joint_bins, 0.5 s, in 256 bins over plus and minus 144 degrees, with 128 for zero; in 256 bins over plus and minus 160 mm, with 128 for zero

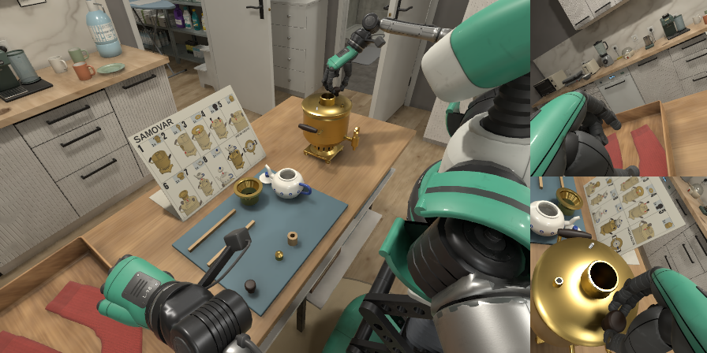R joints 128 79 -117 85 121 -69 -45, 501 -416 241, -1 -1 -100, 68 73 -2, 21, tips 15 30 124, 23 65 125, 6 66 125, -9 40 61, -21 40 55. L joints 108 125 -93 132 71 -37 34, 413 455 279, 49 -10 -86, -85 -25 -46, 32, tips 16 -14 124, 15 -79 126, 6 -44 74, -10 -40 66, -21 -39 60. Torso joints 266. Base. Camera 94 520 699, 48 -59 -65, -80 -59 -6

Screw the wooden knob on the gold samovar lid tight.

128 131 130 146 89 125 199 13 129 131 127 128 126 127 127 125 127 127 129 126 127 129 126 128 128 128 128 128 128 128 86 128 128 128 128 128 128 128 128 128 128 128 128 128 128 128 128 128 128 128
